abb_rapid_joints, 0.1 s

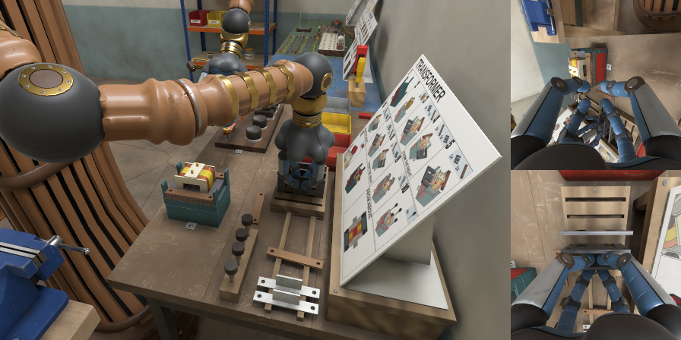R joints 22 63 -89 83 69 -79 101, 698 44 82, -1 17 -98, 76 -64 -12, 14, tips 0 -16 180, 16 -1 180, 0 17 179, -17 0 179. L joints 53 106 -139 135 72 0 37, 447 103 185, 6 -71 -70, -75 44 -50, 35, tips 0 27 179, 28 0 179, 0 -28 179, -27 0 179. Torso joints 471. Base. Camera 788 -573 542, -27 77 -58, 95 32 0
T_ROB_R: MoveAbsJ [21.7,63.5,-89.1,82.8,68.8,-79.0,101.2], vmax, fine, tool0;
T_ROB_R: g_MoveTo 13.5;
T_ROB_R: Set_thumb [0.0,-16.3,179.6];
T_ROB_R: Set_index [16.3,-0.5,179.8];
T_ROB_R: Set_middle [-0.4,16.8,179.3];
T_ROB_R: Set_ring [-16.7,0.3,179.4];
T_ROB_L: MoveAbsJ [53.4,105.7,-138.5,134.6,72.1,-0.1,36.6], vmax, fine, tool0;
T_ROB_L: g_MoveTo 34.9;
T_ROB_L: Set_thumb [0.0,26.9,178.7];
T_ROB_L: Set_index [27.6,-0.3,178.9];
T_ROB_L: Set_middle [0.4,-27.7,179.2];
T_ROB_L: Set_ring [-27.1,0.1,178.8];
Set_torso [471.3];
Set_base [0.0,0.0,0.0];

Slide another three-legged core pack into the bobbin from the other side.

T_ROB_R: MoveAbsJ [21.7,63.4,-89.2,82.9,68.8,-79.0,101.2], vmax, fine, tool0;
T_ROB_R: g_MoveTo 0.0;
T_ROB_R: Set_thumb [0.0,-12.7,177.1];
T_ROB_R: Set_index [11.3,0.0,176.8];
T_ROB_R: Set_middle [0.1,11.8,176.3];
T_ROB_R: Set_ring [-11.7,-0.2,176.4];
T_ROB_L: g_MoveTo 35.3;
T_ROB_L: Set_thumb [0.0,26.9,178.2];
T_ROB_L: Set_index [28.0,-0.2,179.3];
T_ROB_L: Set_middle [0.4,-27.5,179.2];
T_ROB_L: Set_ring [-27.0,0.1,178.9];
Set_base [0.1,0.0,0.0];
